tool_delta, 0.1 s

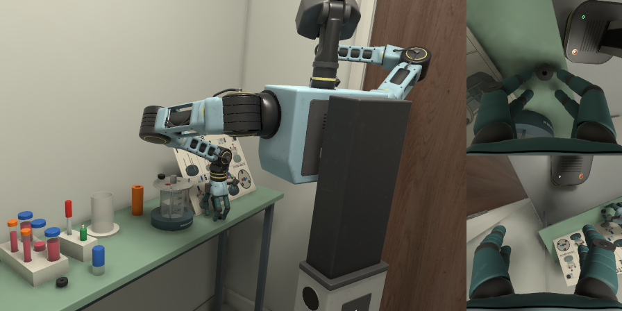R 336 136 1355, 0 100 0, -86 0 -51, 112, tips 19 -66 131, 19 66 131, -19 66 131, -19 -66 131. L -24 523 1187, 0 100 0, 56 0 -83, 36, tips 19 26 131, 19 -26 131, -19 -26 131, -19 26 131. Base. Camera 546, 2 24 97, 100 -8 0

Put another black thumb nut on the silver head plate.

R500500500500500500500 L500500506500500500499i500500500m500500500r500501500 B500500500
